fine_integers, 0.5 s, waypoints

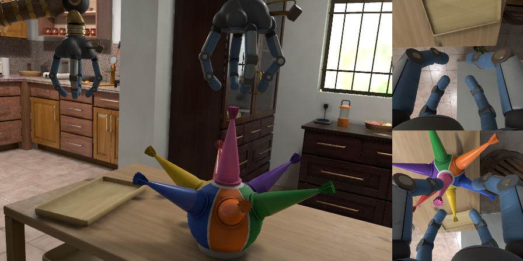R 666 -9 422, 0 0 -100, -93 36 0, 78, tips 0 -49 179, 49 0 179, 0 49 178, -49 0 179. L 417 557 342, 0 0 -100, -26 -97 0, 52, tips 0 36 179, 36 0 178, 0 -36 178, -36 0 179. Camera 228 -653 466, 46 87 -19, 89 -46 6
66610,-859,42181,17775,-25903,-21,7811,0,-4874,17863,4867,-11,17908,-15,4897,17844,-4875,10,17885,41683,55745,34154,-31122,4081,-6,5219,0,3564,17887,3556,-24,17841,35,-3615,17832,-3565,12,17873

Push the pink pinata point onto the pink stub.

done
